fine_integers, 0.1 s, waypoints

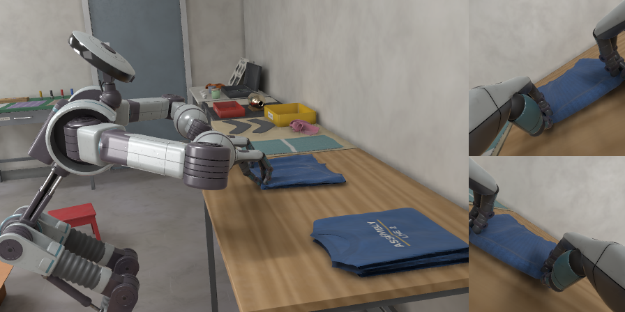R 694 -101 33, 41 1 -91, 91 0 41, 0, tips 21 46 153, 29 65 155, 7 64 154. L 690 105 32, 40 -1 -92, -92 0 -40, 0, tips 21 -48 152, 30 -67 155, 6 -65 153. Base. Camera 292 -1666 608, 18 94 -28, 98 -20 -5
69379,-10055,3285,19909,19990,4363,0,2102,4604,15333,2932,6513,15523,725,6439,15353,68971,10458,3224,-19996,19998,-4226,0,2132,-4765,15228,3006,-6662,15452,591,-6533,15265,0,0,0

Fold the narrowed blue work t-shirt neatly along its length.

69377,-10055,3291,19911,20010,4230,2663,2104,3239,15279,2979,8533,15556,530,8229,15412,68999,10519,3265,-20007,20023,-4179,2779,2141,-3185,15331,3002,-8321,15444,594,-8423,15429,55,-25,-7
